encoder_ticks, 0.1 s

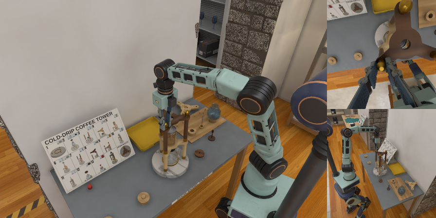R joints -55 19 -62 92 17 79 5, 477 44 1130, 0 0 -100, -24 -97 0, 24. Torso joints 331. Base. Camera 62 721 1846, 42 -66 -62, -85 -53 -1
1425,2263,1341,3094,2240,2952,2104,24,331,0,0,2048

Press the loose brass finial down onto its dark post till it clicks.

1425,2264,1343,3091,2238,2957,2106,14,330,0,0,2048
